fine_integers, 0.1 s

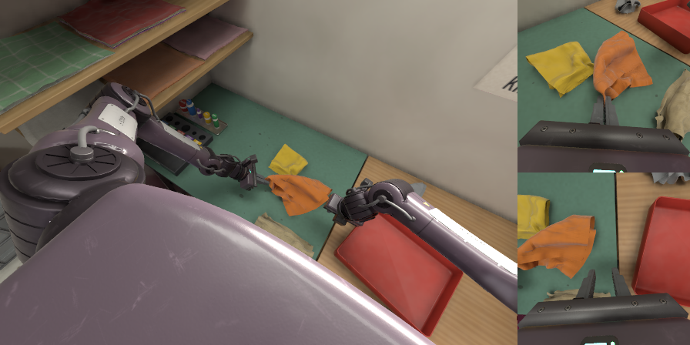R 460 -38 149, 24 10 -97, 5 -99 -9, 30. L 460 251 69, 46 -55 -69, -77 -64 -1, 2. Base. Head 35 59. Camera 111 40 835, 41 29 -86, 57 -82 0
46020,-3775,14858,-30262,-672,-3688,2984,46043,25085,6883,23768,-11132,10135,198,0,0,0,6076,10366

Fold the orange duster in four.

46179,-2674,14152,-30204,1489,-3354,2984,46043,25106,6880,23759,-11136,10136,302,8,1,2,6076,10366
